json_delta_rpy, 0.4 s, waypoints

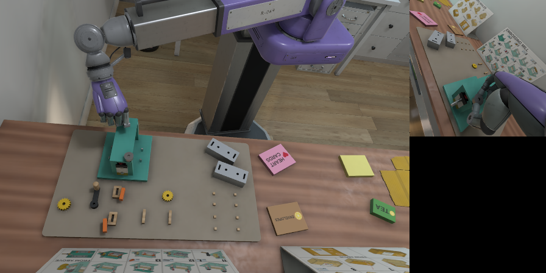R 276 -616 111, -1 1 -100, 95 30 0, 3, tips 18 31 104, 19 64 105, 7 34 82, -8 30 74, -17 31 66. Base. Camera 785 -606 766, -53 28 -81, 23 96 18

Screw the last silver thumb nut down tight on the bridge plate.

{"arm": {"position": {"x": -2.7, "y": 1.5, "z": 0.4}, "rotation": {"roll": -0.6, "pitch": 0.4, "yaw": -50.6}, "grip": 0.00, "thumb": {"thumb_x": -0.3, "thumb_y": 6.9, "thumb_z": -2.9}, "index": {"index_x": 0.5, "index_y": -8.7, "index_z": -3.7}, "middle": {"middle_x": 0.0, "middle_y": -2.1, "middle_z": -6.6}, "ring": {"ring_x": 0.1, "ring_y": -1.7, "ring_z": -6.3}, "little": {"little_x": 1.3, "little_y": -0.7, "little_z": -6.8}}, "base": {"forward": -0.2, "left": -0.1, "turn_left": 0.0}}
